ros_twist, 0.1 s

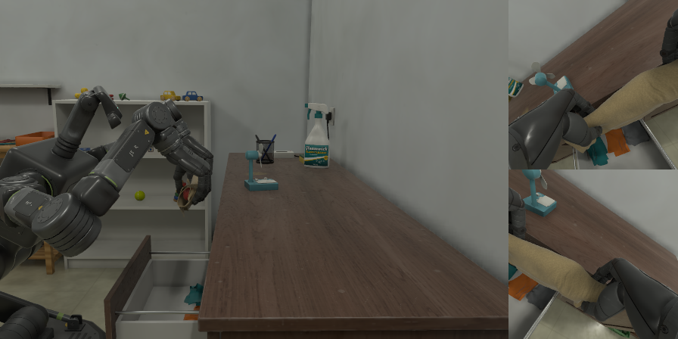R 585 -214 846, -8 16 -98, 100 5 -7, 24, tips 16 19 125, 21 60 126, 4 56 126, -13 52 122, -28 53 109. L 579 -29 844, -6 -9 -99, -100 -5 6, 6, tips 15 -31 124, 22 -55 127, 4 -49 125, -13 -47 122, -28 -49 109. Base. Camera 706 -1235 1108, 3 98 -18, 100 -3 1

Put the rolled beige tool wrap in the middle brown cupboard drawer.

right_twist: {linear: {x: -0.046, y: 0.062, z: -0.053}, angular: {x: 0.00, y: 0.00, z: 0.00}}
right_gripper: {position: 0.009}
right_thumb: {thumb_x: 0.000, thumb_y: 0.000, thumb_z: 0.000}
right_index: {index_x: 0.000, index_y: 0.000, index_z: 0.000}
right_middle: {middle_x: 0.000, middle_y: 0.000, middle_z: 0.000}
right_ring: {ring_x: 0.000, ring_y: 0.000, ring_z: 0.000}
right_little: {little_x: 0.000, little_y: 0.000, little_z: 0.000}
left_twist: {linear: {x: -0.041, y: 0.073, z: -0.044}, angular: {x: 0.00, y: 0.00, z: 0.00}}
left_gripper: {position: 0.000}
left_thumb: {thumb_x: 0.000, thumb_y: 0.000, thumb_z: 0.000}
left_index: {index_x: 0.000, index_y: 0.000, index_z: 0.000}
left_middle: {middle_x: 0.000, middle_y: 0.000, middle_z: 0.000}
left_ring: {ring_x: 0.000, ring_y: 0.000, ring_z: 0.000}
left_little: {little_x: 0.000, little_y: 0.000, little_z: 0.000}
cmd_vel: {linear: {x: 0.000, y: 0.000}, angular: {z: 0.00}}
